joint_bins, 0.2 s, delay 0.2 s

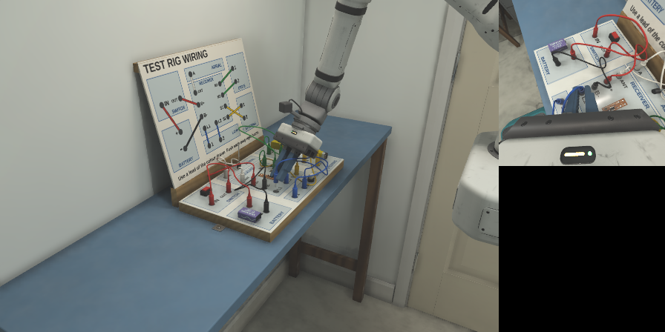R joints 5 50 116 -94 -37 23, 563 90 889, 21 58 -78, 94 -33 1, 11. Torso joints 613. Base. Camera 138 908 1346, 48 -77 -43, -85 -53 0

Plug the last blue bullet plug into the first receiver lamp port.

128 131 127 130 128 125 0 128 128 128 128
